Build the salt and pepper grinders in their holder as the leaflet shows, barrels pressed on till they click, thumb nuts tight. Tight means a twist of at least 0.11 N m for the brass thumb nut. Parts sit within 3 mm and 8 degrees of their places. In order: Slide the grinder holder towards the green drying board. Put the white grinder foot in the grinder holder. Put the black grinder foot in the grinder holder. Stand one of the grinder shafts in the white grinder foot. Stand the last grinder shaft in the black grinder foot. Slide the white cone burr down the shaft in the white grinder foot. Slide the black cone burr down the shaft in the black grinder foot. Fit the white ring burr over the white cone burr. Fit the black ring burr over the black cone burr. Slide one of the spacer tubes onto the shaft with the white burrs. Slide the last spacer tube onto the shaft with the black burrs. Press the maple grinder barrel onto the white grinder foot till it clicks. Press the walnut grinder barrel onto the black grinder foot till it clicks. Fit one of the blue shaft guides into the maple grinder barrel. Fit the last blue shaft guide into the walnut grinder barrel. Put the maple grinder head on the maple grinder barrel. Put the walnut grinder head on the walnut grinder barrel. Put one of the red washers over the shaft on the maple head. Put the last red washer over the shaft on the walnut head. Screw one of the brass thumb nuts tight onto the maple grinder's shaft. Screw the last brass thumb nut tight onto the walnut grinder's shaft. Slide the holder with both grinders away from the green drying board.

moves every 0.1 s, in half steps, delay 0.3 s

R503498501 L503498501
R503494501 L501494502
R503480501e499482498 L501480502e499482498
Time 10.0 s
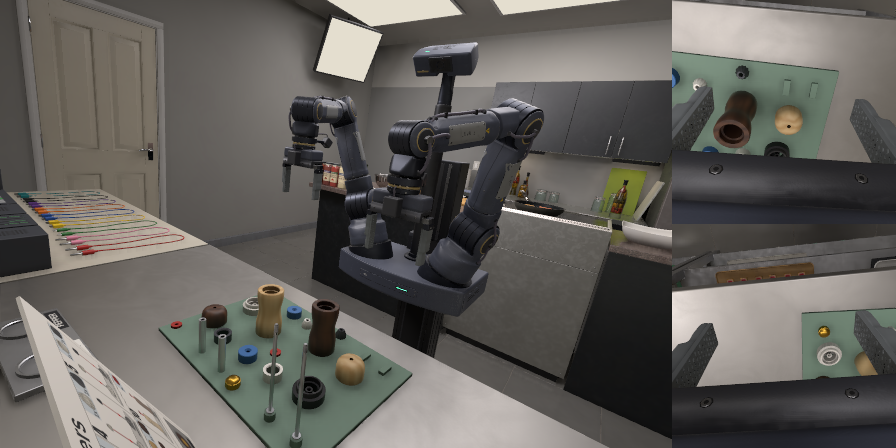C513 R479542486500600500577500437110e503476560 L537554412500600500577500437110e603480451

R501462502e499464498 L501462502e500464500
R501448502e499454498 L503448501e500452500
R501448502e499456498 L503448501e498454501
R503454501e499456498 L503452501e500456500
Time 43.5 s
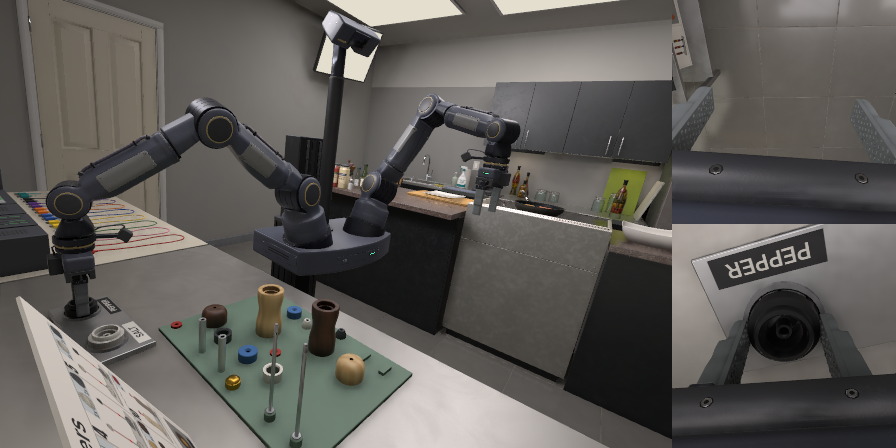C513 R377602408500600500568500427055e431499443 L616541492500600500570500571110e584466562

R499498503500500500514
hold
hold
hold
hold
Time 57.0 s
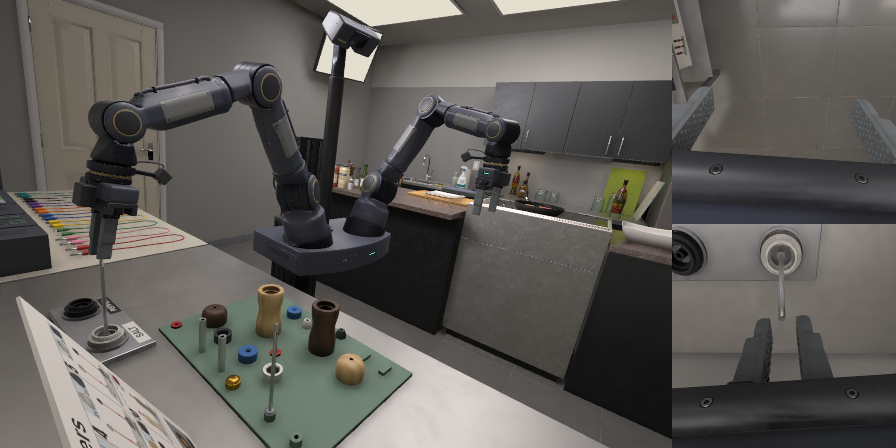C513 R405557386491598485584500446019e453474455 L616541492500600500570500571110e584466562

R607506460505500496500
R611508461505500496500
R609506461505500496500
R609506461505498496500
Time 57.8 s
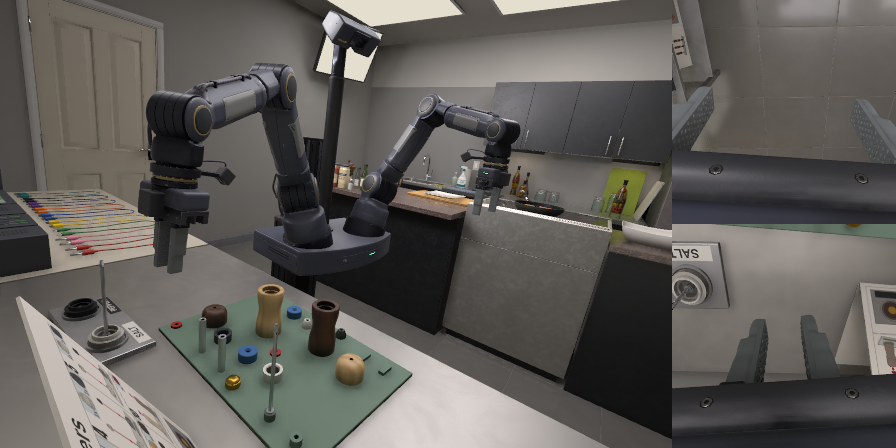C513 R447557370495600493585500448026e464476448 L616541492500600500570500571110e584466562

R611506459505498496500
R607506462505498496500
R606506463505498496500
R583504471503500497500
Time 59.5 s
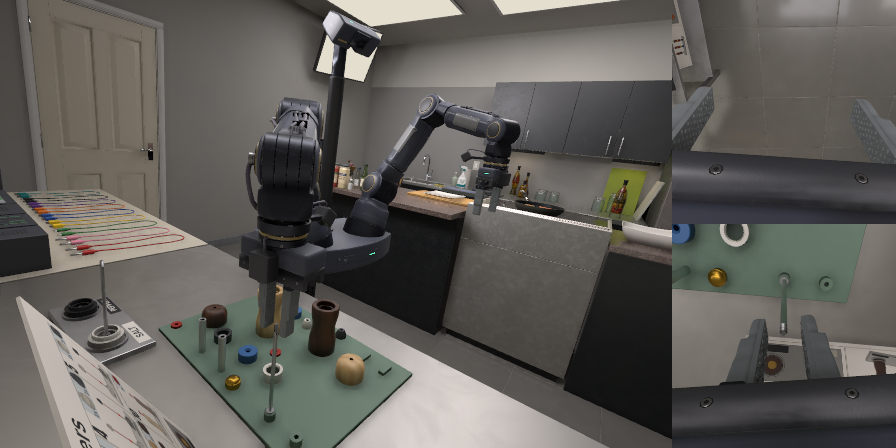C513 R488572354500600501586500448026e482495430 L616541492500600500570500571110e584466562

R499510503
R499502503
hold
R501498502498500501474
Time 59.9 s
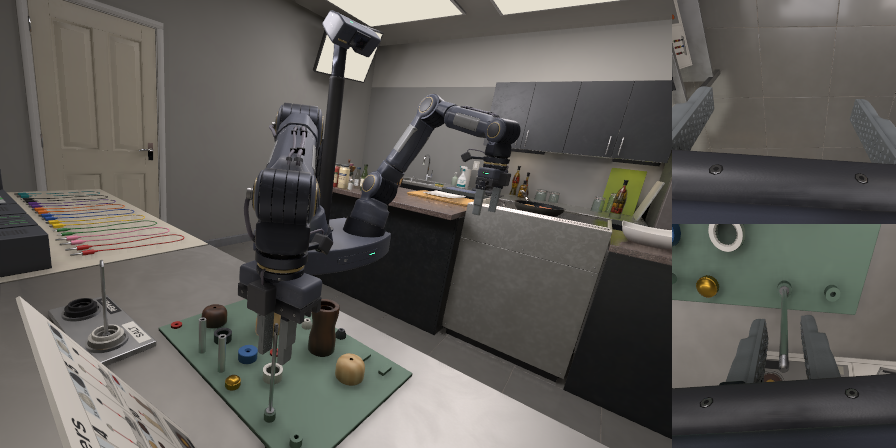C513 R488579354500600501586500449026e482497429 L616541492500600500570500571110e584466562

hold
hold
R499496503
hold
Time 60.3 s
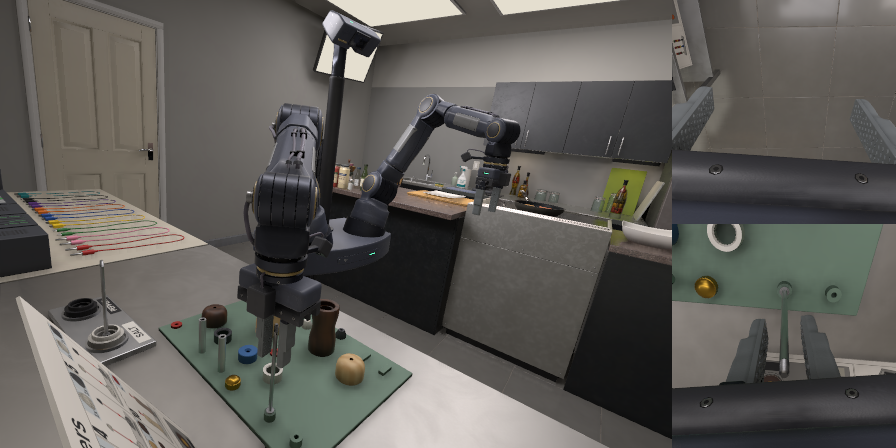C513 R488579354500600500586500449026e482496429 L616541492500600500570500571110e584466562

hold
hold
hold
R499482503
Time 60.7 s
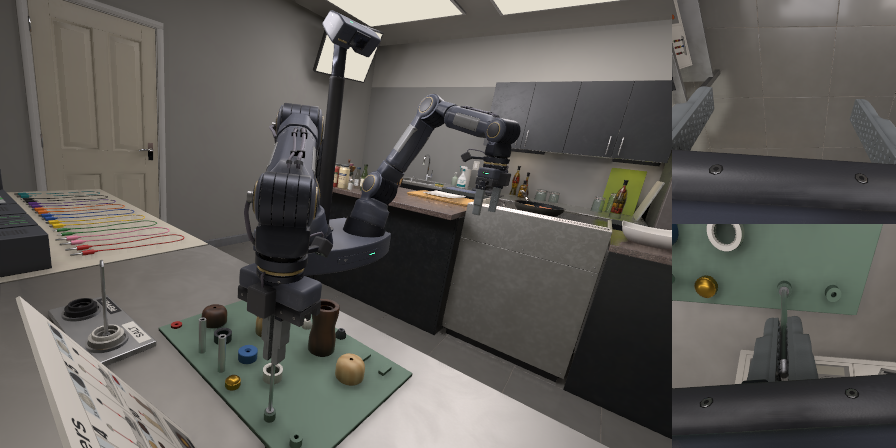C513 R488579354500600500586500449005e482496429 L616541492500600500570500571110e584466562

R499466504
R494454506
R481456513500502500500
R454462525500506500500
R425472539502508499500
R407476548502508499500
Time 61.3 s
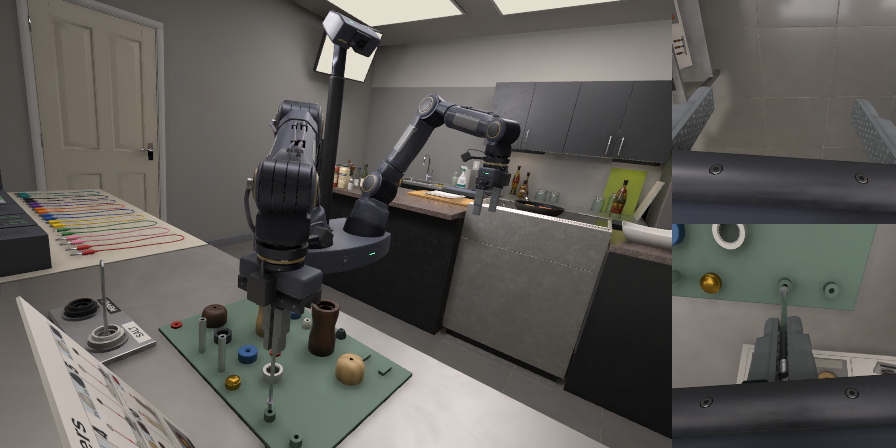C513 R487573355500600500586500448005e481493431 L616541492500600500570500571110e584466562

R398476553500510500500
R399476555500510500500
R396476554500510500500
R396476554500510500500
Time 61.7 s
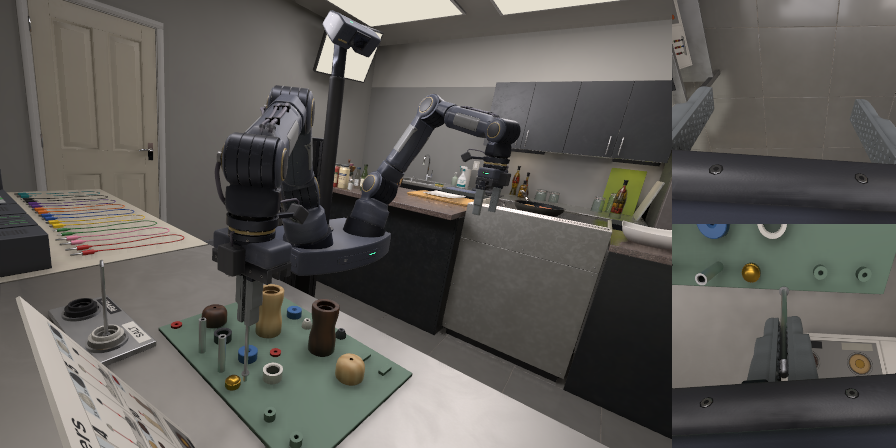C513 R472567362500600500583500444005e472484438 L616541492500600500570500571110e584466562

R398476553501510502500
R398476553501510502500
R394474554500510500500
R396476554500510500500
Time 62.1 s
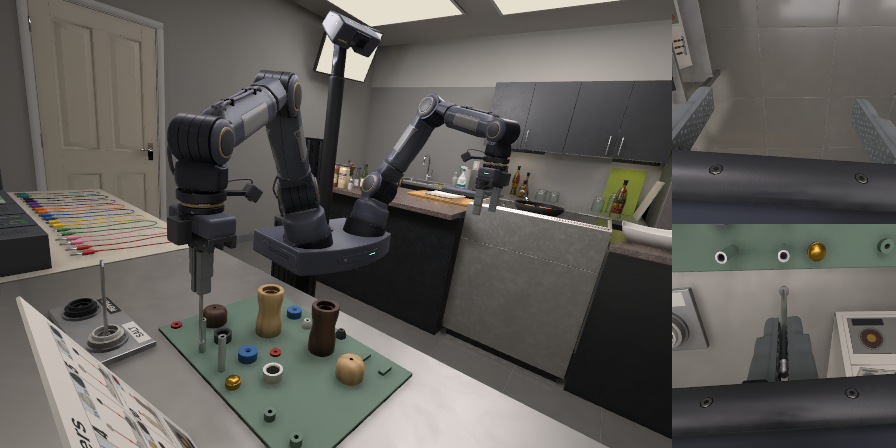C513 R448562374500600500578500437005e464478446 L616541492500600500570500571110e584466562

R394474554500510500500
R398478553500510500500
R396482554501512502500
R396492554501510502500
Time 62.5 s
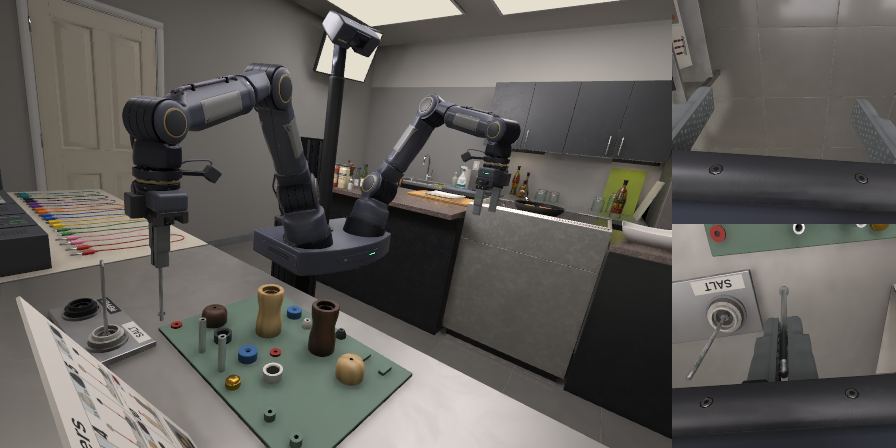C513 R428558383500600500574500432005e458475452 L616541492500600500570500571110e584466562

R394500554500506500500
R396514554
R398524553
R402534552
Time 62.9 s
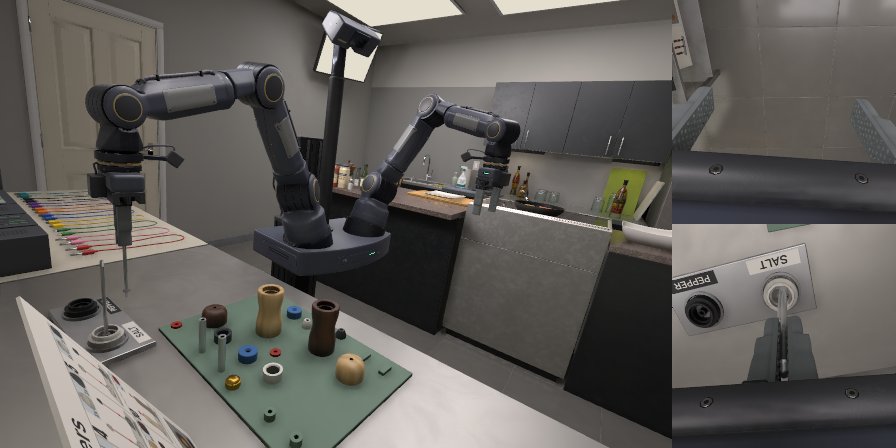C513 R404556395500600500569500427005e452476453 L616541492500600500570500571110e584466562

R408536547
R427530539
R449520529
R474508516
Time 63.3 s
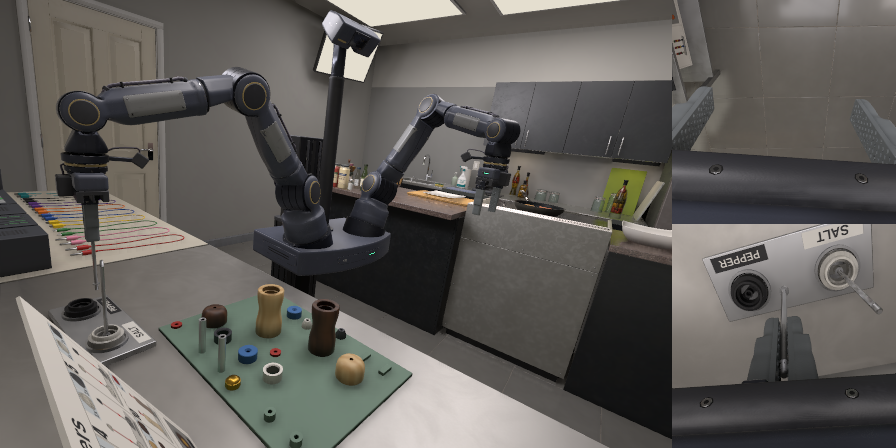C513 R384562405500600500568500427005e443482450 L616541492500600500570500571110e584466562

R492502507
hold
hold
R501512502498502501500
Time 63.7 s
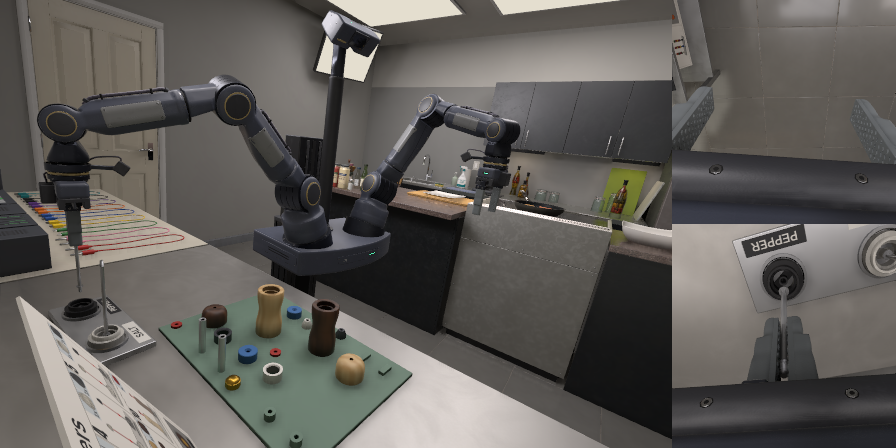C513 R377566408500600500568500427005e439485449 L616541492500600500570500571110e584466562

R501528502
R503536503
R501534504
R501526504
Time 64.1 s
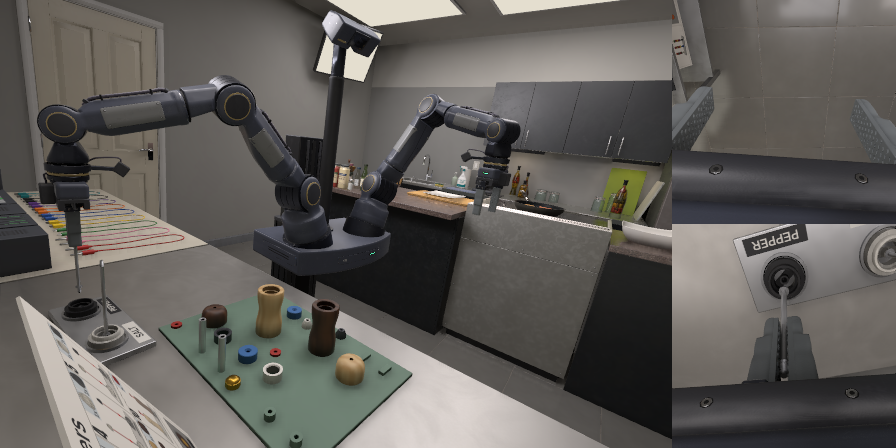C513 R377568408500600500568500427005e439486449 L616541492500600500570500571110e584466562

R501520504
R501516502
R499514503
R499508503
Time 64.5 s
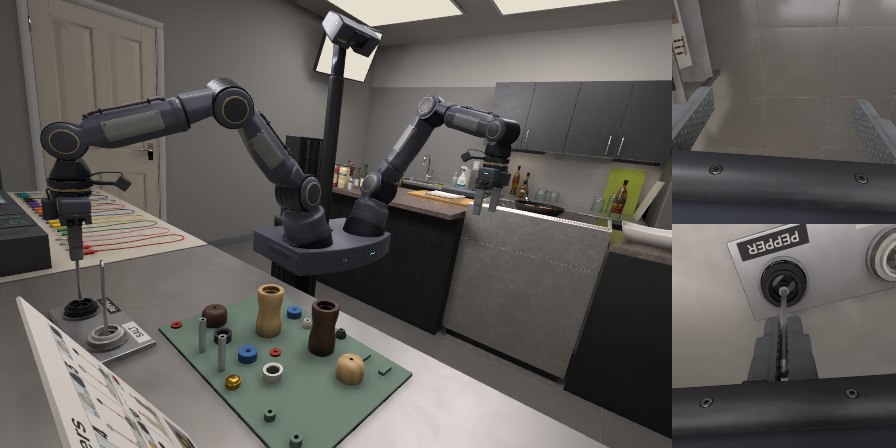C513 R377574408500600500568500426005e439487448 L616541492500600500570500571110e584466562

hold
hold
hold
R501498502500500500514
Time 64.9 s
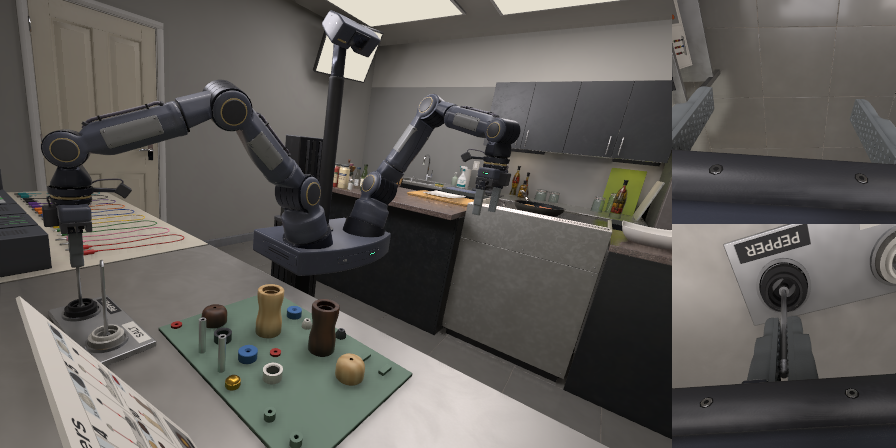C513 R377577408500600500568500427005e438488447 L616541492500600500570500571110e584466562

hold
hold
hold
hold
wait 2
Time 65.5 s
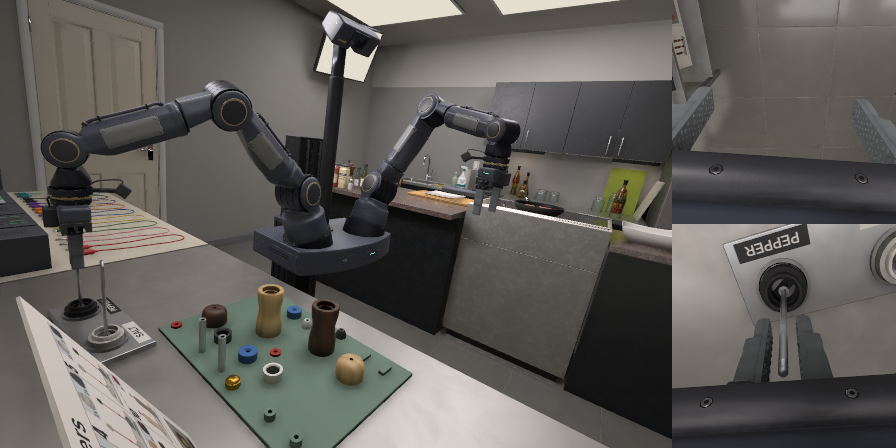C513 R377577408500600500568500426019e438488447 L616541492500600500570500571110e584466562

hold
R499480504
R499458504
R501436504
R501426502
R503420501
R508424499498500501521
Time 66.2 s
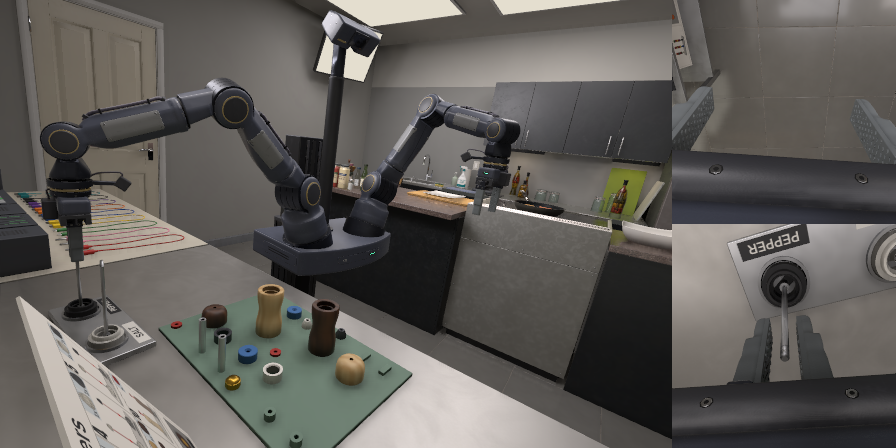C513 R377570408500600500568500427019e439486449 L616541492500600500570500571110e584466562

R540452492496500506500
R571482484493500509500
R596504477491500512500
R604512476489502512500
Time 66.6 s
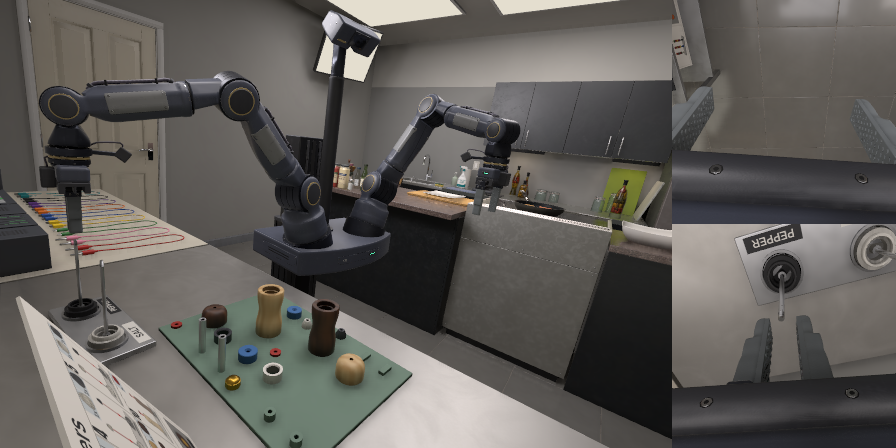C513 R380556407498600498568500426019e443480453 L616541492500600500570500571110e584466562

R605514473489502512500
R607514473489502512500
R605514473489502512500
R608514475489502512500
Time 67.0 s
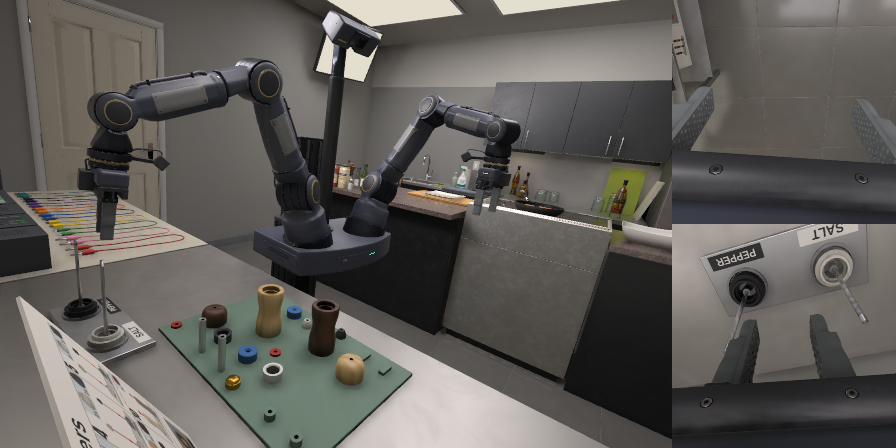C513 R401558402489599491567501426040e454470462 L616541492500600500570500571110e584466562

R608514475489502512500
R607514473489502510500
R607514473489502510500
R607514473488502513500
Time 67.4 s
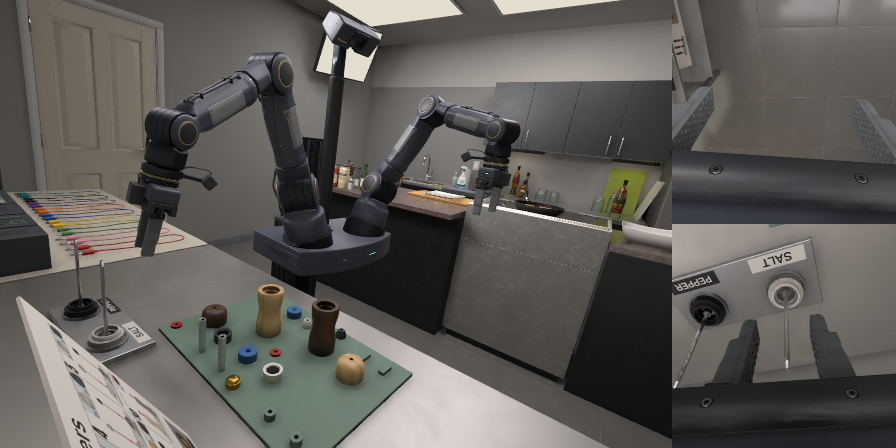C513 R423561396480597484566501425040e458465469 L616541492500600500570500571110e584466562

R610514474488502513500
R608514475488502513500e522506473
R605514478488504513500
R605516484488504515500
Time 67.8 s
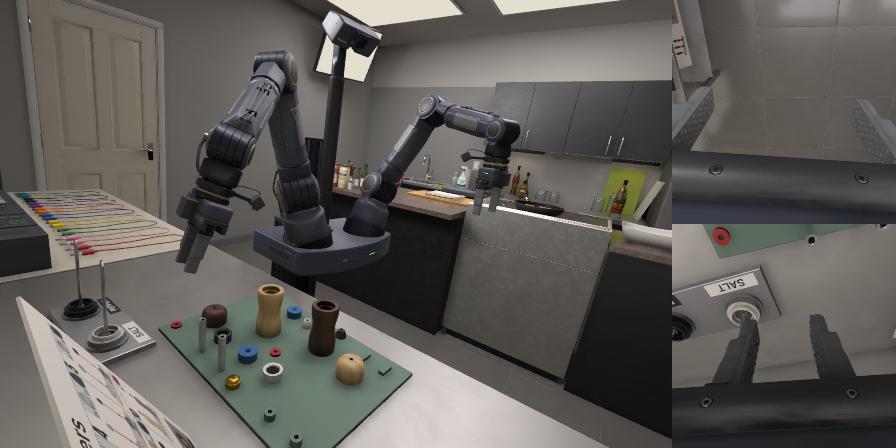C513 R448565389470592476565501424040e461465468 L616541492500600500570500571110e584466562

R606514501488502515500
R605514520486502514500
R596514549488502513500
R582514571491502510500
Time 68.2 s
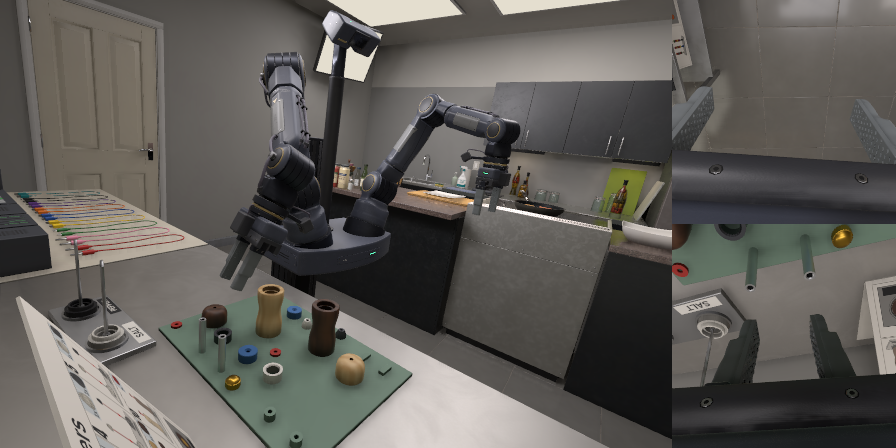C513 R470568387461586469564501423040e469467461 L616541492500600500570500571110e584466562

R569512586493502509500
R556514593493502509500
R550530593491502510500
R541548585493502509500
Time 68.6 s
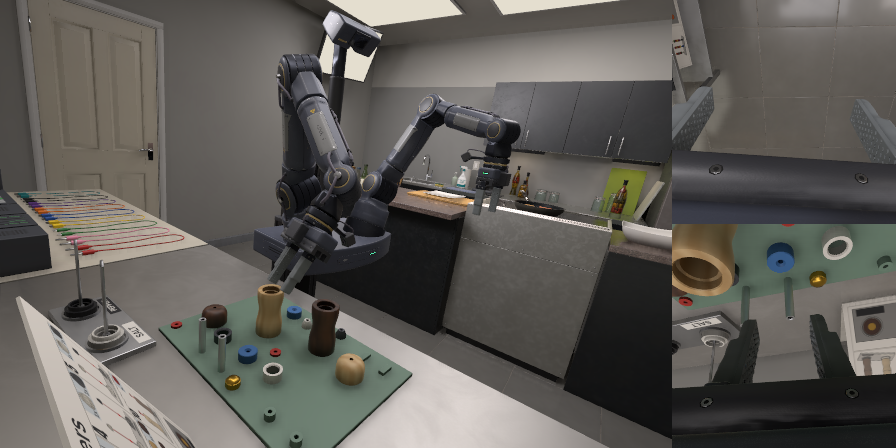C513 R485571399455582464563500422040e477466462 L616541492500600500570500571110e584466562

R529572564496502506500
R519586542e581540459
R510578522
R501556510
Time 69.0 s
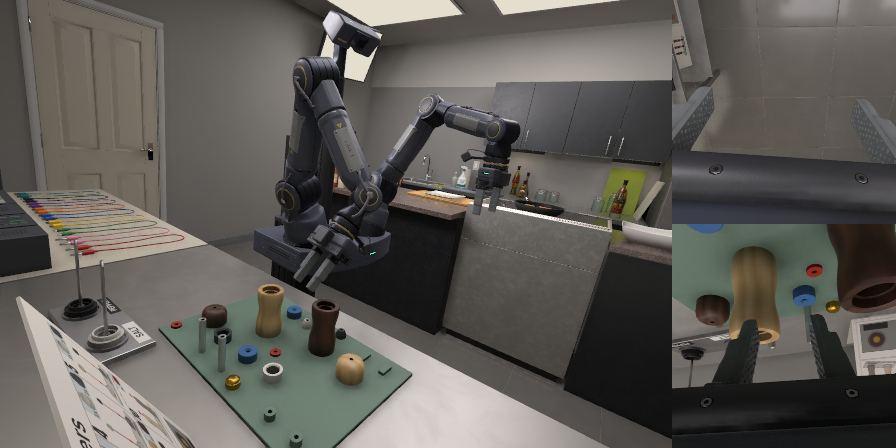C513 R494581416449576460562500422040e490468460 L616541492500600500570500571110e584466562

R499526503
hold
hold
hold
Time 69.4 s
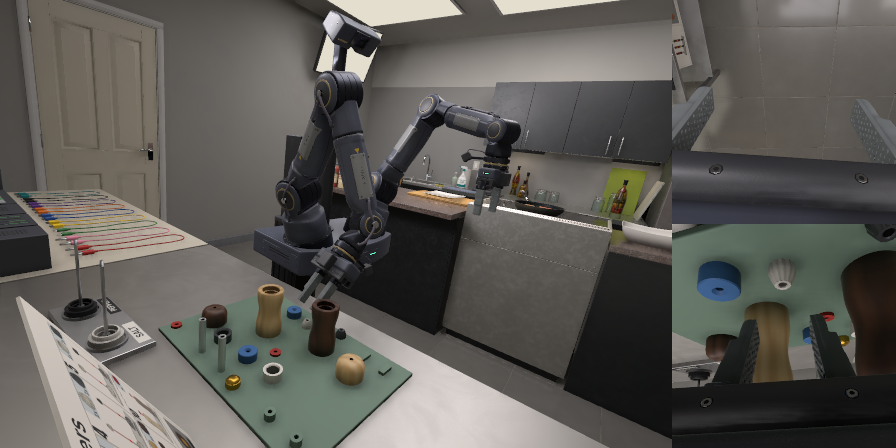C513 R495593419449576460562500421040e500475454 L616541492500600500570500571110e584466562

R498500501
R498502501
R498510501
R500522500
R500536500
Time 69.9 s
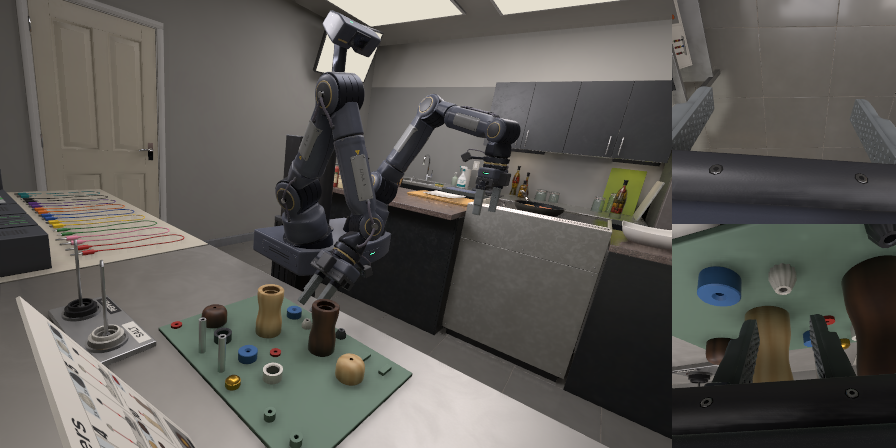C513 R495593419449577460562500421040e500475454 L616541492500600500570500571110e584466562

R500542500
R498536501
R500524500
R500512500
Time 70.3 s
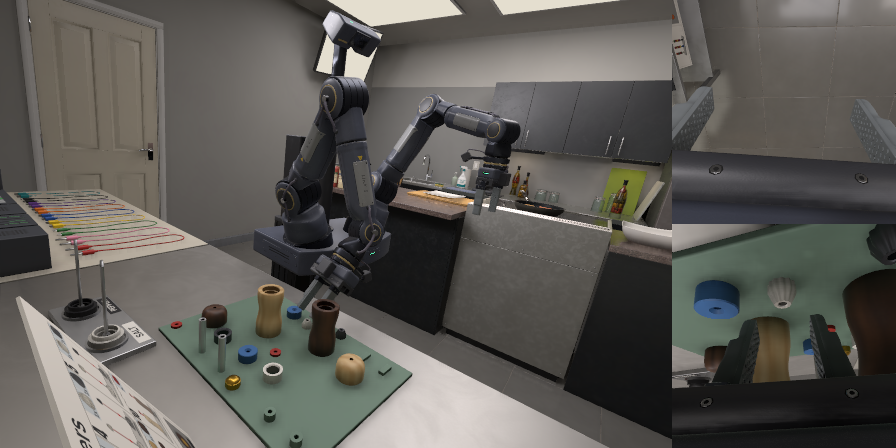C513 R495599419449576460562500421040e506480451 L616541492500600500570500571110e584466562

hold
hold
R499498503500500500477
hold
